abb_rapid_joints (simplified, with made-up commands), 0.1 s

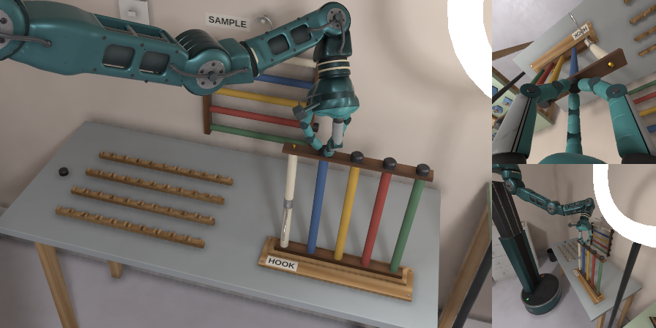R joints 8 58 43 -40 -109 -83, 617 -141 1071, 1 0 -100, 43 90 0, 15, tips 0 -16 152, 14 8 152, -14 8 152. Torso joints 806. Base. Camera -49 -744 1759, 47 61 -64, 80 -59 2
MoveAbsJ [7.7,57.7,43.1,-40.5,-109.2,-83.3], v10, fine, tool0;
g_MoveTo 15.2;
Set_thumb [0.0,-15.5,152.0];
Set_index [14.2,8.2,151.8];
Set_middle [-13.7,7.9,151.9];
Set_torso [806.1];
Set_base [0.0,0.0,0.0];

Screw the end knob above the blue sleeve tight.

MoveAbsJ [7.7,58.0,42.1,-40.3,-109.1,-82.8], v40, fine, tool0;
g_MoveTo 0.1;
Set_thumb [0.0,-10.3,149.9];
Set_index [8.6,5.0,148.5];
Set_middle [-7.8,4.6,148.8];
